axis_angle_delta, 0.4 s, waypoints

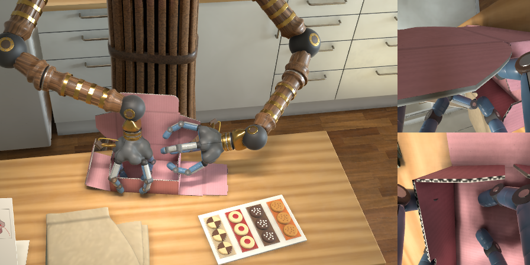R 623 13 875, 25 1 -97, -71 68 -17, 74, tips 0 -51 179, 43 -2 176, -2 44 176, -49 -1 178. L 559 130 974, 2 -95 -30, -66 21 -72, 76, tips 0 47 178, 49 0 178, -1 -49 179, -47 -2 178. Base. Camera 1837 226 2365, -70 0 -71, -5 100 5

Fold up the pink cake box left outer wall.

right position: 0.1 0.0 -0.2; rotation: -0.07 -0.99 -0.09 0.9; gripper: 7.7; thumb: 0.0 0.1 0.0; index: 0.2 0.0 0.1; middle: 0.0 0.2 0.1; ring: 0.0 0.1 0.0
left position: 0.7 -0.3 -1.0; rotation: -0.64 0.67 0.38 2.1; gripper: 8.6; thumb: 0.0 1.0 0.2; index: 0.0 0.0 0.0; middle: 0.0 -0.1 0.1; ring: -0.4 0.3 0.1
base: 0.0 0.0 0.0
